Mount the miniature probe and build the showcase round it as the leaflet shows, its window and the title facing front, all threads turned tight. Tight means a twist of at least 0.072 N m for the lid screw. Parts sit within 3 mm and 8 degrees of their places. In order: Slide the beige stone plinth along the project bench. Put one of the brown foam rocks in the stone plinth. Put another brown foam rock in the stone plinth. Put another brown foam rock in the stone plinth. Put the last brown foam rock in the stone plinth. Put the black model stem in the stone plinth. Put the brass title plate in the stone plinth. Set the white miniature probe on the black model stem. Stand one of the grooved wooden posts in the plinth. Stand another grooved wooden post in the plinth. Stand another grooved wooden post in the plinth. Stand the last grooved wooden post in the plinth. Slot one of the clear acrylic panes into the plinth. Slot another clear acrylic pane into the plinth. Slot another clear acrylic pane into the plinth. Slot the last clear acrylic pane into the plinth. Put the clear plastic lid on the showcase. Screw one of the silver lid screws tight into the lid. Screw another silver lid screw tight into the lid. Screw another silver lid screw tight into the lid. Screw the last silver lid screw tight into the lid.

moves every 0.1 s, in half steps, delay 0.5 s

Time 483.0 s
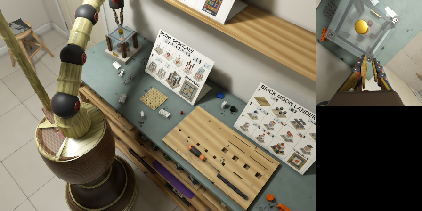C554 R427773630500600500400500497014e404689525

R456504492498484500500
R476498495
R490496496500498502500
hold
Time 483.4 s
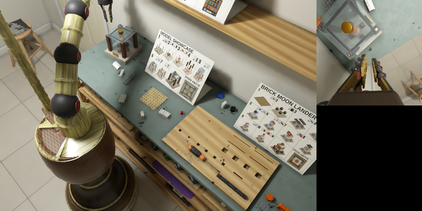C554 R405767626500600501406501467014e393680521

hold
hold
hold
hold
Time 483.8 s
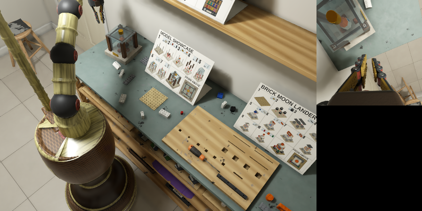C554 R396768625501600500409501458014e390680521

R500498496
hold
R500498498
R500496498
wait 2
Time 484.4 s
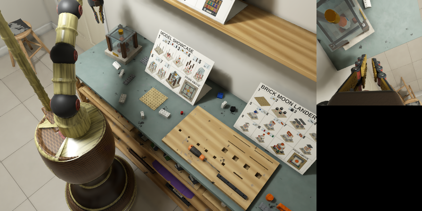C554 R396768625500600500410500457014e390680521

hold
hold
hold
hold
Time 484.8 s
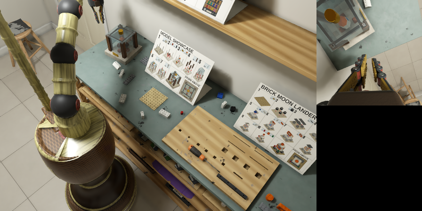C554 R396768626500600500410500457014e390680521

hold
hold
hold
hold
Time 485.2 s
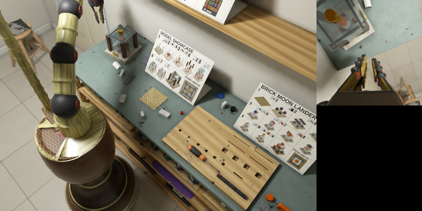C554 R396768626500600500410500457014e390680521

hold
hold
hold
hold
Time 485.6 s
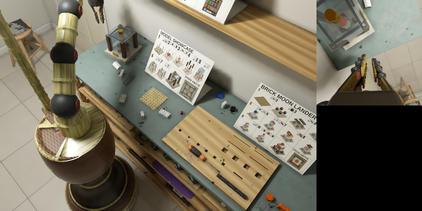C554 R396768626500600500410500457014e390680521

done
